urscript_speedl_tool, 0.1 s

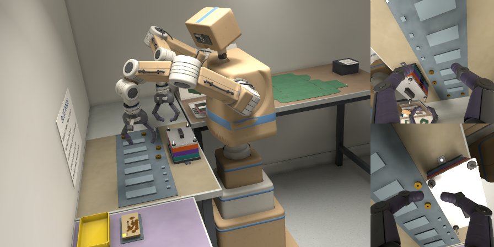R -169 685 1669, -1 100 0, 95 1 -32, 26, tips 0 -22 130, 0 21 131. L -249 628 1366, 2 97 24, -100 0 9, 68, tips 0 43 146, 0 -42 147. Base. Camera 810, -5 39 92, 99 12 0

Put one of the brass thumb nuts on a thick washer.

speedl(in_tool([-0.003, -0.002, -0.004, 0.00, 0.00, 0.00]), a=5) # right
rq_move(202) # right
set_thumb([0.000, 0.000, 0.000]) # right
set_index([0.000, 0.000, 0.000]) # right
speedl(in_tool([0.000, 0.000, 0.000, 0.00, 0.00, 0.00]), a=5) # left
rq_move(116) # left
set_thumb([0.000, 0.000, 0.000]) # left
set_index([0.000, 0.000, 0.000]) # left
set_base([0.000, 0.000, 0.00])
